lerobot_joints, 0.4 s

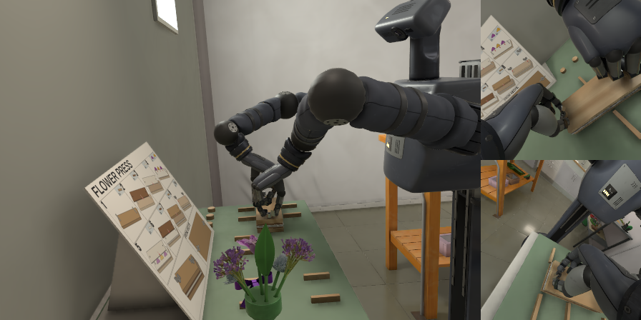R joints 95 21 -103 77 129 -100 -119, 473 -93 65, 0 -1 -100, -99 11 0, 8, tips 14 30 124, 16 62 126, 6 43 74, -10 40 66, -22 39 60. L joints 110 30 -115 125 57 -71 100, 471 63 64, -1 1 -100, -100 8 1, 7, tips 15 -31 124, 15 -63 126, 6 -44 75, -10 -40 66, -21 -39 59. Torso joints 640. Base. Camera 486 1042 423, 5 -98 -21, -100 -3 -8
{"right_j1.pos": 95.5, "right_j2.pos": 21.1, "right_j3.pos": -102.6, "right_j4.pos": 76.7, "right_j5.pos": 129.3, "right_j6.pos": -99.9, "right_j7.pos": -119.1, "right_grip.pos": 8, "right_thumb_x.pos": 14.1, "right_thumb_y.pos": 30.3, "right_thumb_z.pos": 124.4, "right_index_x.pos": 15.5, "right_index_y.pos": 62.4, "right_index_z.pos": 125.7, "right_middle_x.pos": 5.8, "right_middle_y.pos": 43.4, "right_middle_z.pos": 73.9, "right_ring_x.pos": -9.7, "right_ring_y.pos": 40.3, "right_ring_z.pos": 66.3, "right_little_x.pos": -21.6, "right_little_y.pos": 39.1, "right_little_z.pos": 59.9, "left_j1.pos": 109.9, "left_j2.pos": 29.9, "left_j3.pos": -115.0, "left_j4.pos": 125.1, "left_j5.pos": 57.0, "left_j6.pos": -70.6, "left_j7.pos": 100.1, "left_grip.pos": 8, "left_thumb_x.pos": 15.1, "left_thumb_y.pos": -31.2, "left_thumb_z.pos": 124.4, "left_index_x.pos": 15.4, "left_index_y.pos": -63.4, "left_index_z.pos": 125.9, "left_middle_x.pos": 6.3, "left_middle_y.pos": -43.8, "left_middle_z.pos": 74.7, "left_ring_x.pos": -9.7, "left_ring_y.pos": -40.1, "left_ring_z.pos": 66.4, "left_little_x.pos": -20.9, "left_little_y.pos": -39.1, "left_little_z.pos": 59.2, "t1.pos": 640.3, "forward.pos": 0.0, "left.pos": 0.0, "turn_left.pos": 0.0}

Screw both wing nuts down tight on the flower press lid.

{"right_j1.pos": 95.8, "right_j2.pos": 33.4, "right_j3.pos": -102.1, "right_j4.pos": 87.1, "right_j5.pos": 132.9, "right_j6.pos": -77.9, "right_j7.pos": -87.8, "right_grip.pos": 7, "right_thumb_x.pos": 15.4, "right_thumb_y.pos": 30.7, "right_thumb_z.pos": 124.6, "right_index_x.pos": 15.3, "right_index_y.pos": 62.4, "right_index_z.pos": 125.6, "right_middle_x.pos": 5.7, "right_middle_y.pos": 43.3, "right_middle_z.pos": 73.9, "right_ring_x.pos": -10.5, "right_ring_y.pos": 40.3, "right_ring_z.pos": 65.8, "right_little_x.pos": -21.4, "right_little_y.pos": 39.1, "right_little_z.pos": 60.0, "left_j1.pos": 114.6, "left_j2.pos": 38.8, "left_j3.pos": -122.7, "left_j4.pos": 121.5, "left_j5.pos": 69.6, "left_j6.pos": -37.2, "left_j7.pos": 48.7, "left_grip.pos": 8, "left_thumb_x.pos": 15.6, "left_thumb_y.pos": -30.8, "left_thumb_z.pos": 124.9, "left_index_x.pos": 15.4, "left_index_y.pos": -62.4, "left_index_z.pos": 124.9, "left_middle_x.pos": 6.3, "left_middle_y.pos": -43.8, "left_middle_z.pos": 74.8, "left_ring_x.pos": -9.8, "left_ring_y.pos": -40.2, "left_ring_z.pos": 66.7, "left_little_x.pos": -21.4, "left_little_y.pos": -39.0, "left_little_z.pos": 59.0, "t1.pos": 640.4, "forward.pos": 0.0, "left.pos": 0.0, "turn_left.pos": 0.0}
